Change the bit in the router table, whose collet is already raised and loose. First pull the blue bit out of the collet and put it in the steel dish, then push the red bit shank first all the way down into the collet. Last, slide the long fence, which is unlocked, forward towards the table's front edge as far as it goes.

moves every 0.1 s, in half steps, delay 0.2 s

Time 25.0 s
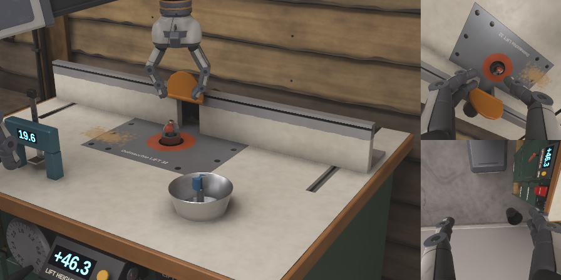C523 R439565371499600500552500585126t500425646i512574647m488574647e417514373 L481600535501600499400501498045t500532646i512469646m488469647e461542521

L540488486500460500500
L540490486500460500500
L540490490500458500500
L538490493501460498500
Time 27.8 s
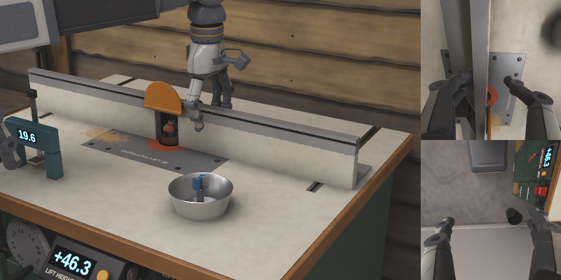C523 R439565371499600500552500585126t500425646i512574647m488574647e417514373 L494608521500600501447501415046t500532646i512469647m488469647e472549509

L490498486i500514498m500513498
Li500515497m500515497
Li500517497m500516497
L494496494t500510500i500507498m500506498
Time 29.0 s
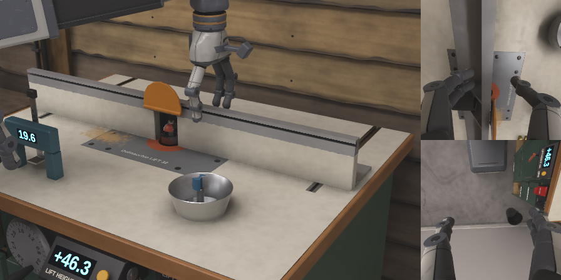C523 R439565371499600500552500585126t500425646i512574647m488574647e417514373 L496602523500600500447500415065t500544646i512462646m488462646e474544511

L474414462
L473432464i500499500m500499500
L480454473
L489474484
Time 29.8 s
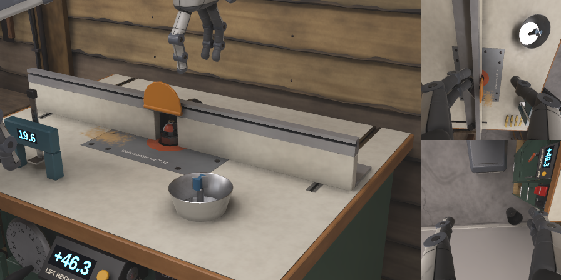C523 R439565371499600500552500585126t500425646i512574647m488574647e417514373 L490578514500600500447500415070t500544646i512457647m488457646e469524503

hold
hold
hold
hold
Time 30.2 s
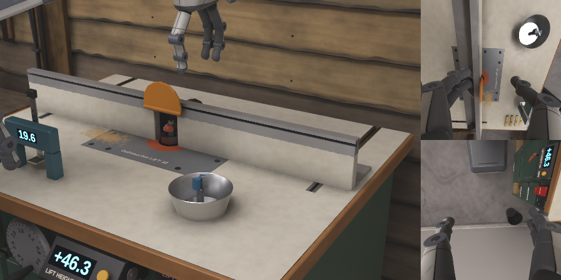C523 R439565371499600500552500585126t500425646i512574647m488574647e417514373 L490578514500600500447500415070t500544646i512457647m488457646e469524503

hold
hold
hold
hold
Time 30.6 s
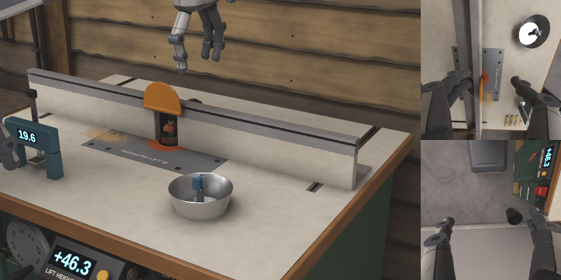C523 R439565371499600500552500585126t500425646i512574647m488574647e417514373 L490578514500600500447500415070t500544646i512457647m488457646e469524503

done
